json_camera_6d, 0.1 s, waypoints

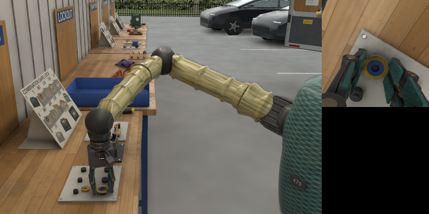R -196 264 1118, -1 94 34, -96 8 -26, 41. Base. Camera 660, 2 -94 -33
{"arm": {"position": [-0.196, 0.264, 1.118], "rotation": [0.275, 0.327, -0.904, -0.961, 0.079, -0.264], "gripper": 0.041}, "base": [0.000, 0.000, 0.000]}

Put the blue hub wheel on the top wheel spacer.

{"arm": {"position": [-0.196, 0.226, 1.105], "rotation": [0.281, 0.327, -0.902, -0.960, 0.078, -0.270], "gripper": 0.035}, "base": [0.000, 0.000, -0.001]}
